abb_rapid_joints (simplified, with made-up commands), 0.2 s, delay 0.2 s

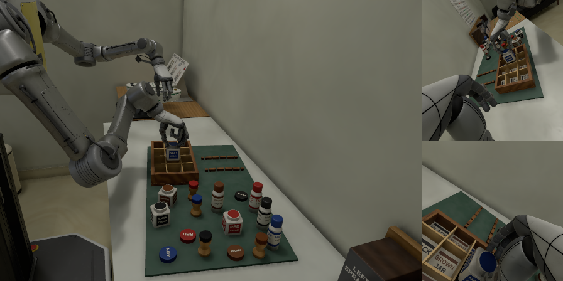R joints 27 21 -57 113 -4 -97 74, 548 -57 132, 3 -1 -100, 99 -16 3, 31, tips 15 26 134, 26 74 135, 6 72 134, -11 47 60. L joints 24 56 -20 110 84 -75 -34, 573 310 211, 0 0 -100, -34 94 0, 60, tips 12 -13 134, 26 -89 136, 7 -89 135, -11 -44 71. Torso joints 819. Base. Camera 310 -1050 636, 33 84 -43, 94 -34 7
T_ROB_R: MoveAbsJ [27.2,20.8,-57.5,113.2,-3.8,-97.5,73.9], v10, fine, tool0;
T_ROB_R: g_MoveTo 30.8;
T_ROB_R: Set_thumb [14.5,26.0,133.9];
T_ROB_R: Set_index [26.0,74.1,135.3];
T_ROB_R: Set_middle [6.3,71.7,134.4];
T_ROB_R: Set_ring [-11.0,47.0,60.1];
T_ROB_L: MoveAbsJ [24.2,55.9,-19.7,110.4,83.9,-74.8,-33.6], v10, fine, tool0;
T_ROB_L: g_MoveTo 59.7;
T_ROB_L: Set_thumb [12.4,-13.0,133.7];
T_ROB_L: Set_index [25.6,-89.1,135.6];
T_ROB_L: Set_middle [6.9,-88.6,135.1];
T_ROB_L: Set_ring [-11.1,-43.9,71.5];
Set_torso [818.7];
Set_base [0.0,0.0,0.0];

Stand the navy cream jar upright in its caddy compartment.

T_ROB_R: MoveAbsJ [24.6,21.9,-57.9,112.7,-6.6,-92.9,75.8], v60, fine, tool0;
T_ROB_R: g_MoveTo 16.0;
T_ROB_R: Set_thumb [15.2,38.9,131.0];
T_ROB_R: Set_index [24.7,65.2,133.3];
T_ROB_R: Set_middle [6.3,68.7,133.9];
T_ROB_R: Set_ring [-11.0,46.4,60.2];
T_ROB_L: MoveAbsJ [24.2,55.9,-19.7,110.3,83.9,-74.8,-33.7], v10, fine, tool0;
T_ROB_L: g_MoveTo 59.8;
T_ROB_L: Set_thumb [12.7,-12.9,133.7];
T_ROB_L: Set_index [25.5,-89.4,135.3];
T_ROB_L: Set_middle [6.6,-88.9,134.8];
T_ROB_L: Set_ring [-11.1,-43.9,71.6];
Set_base [0.0,0.1,0.0];
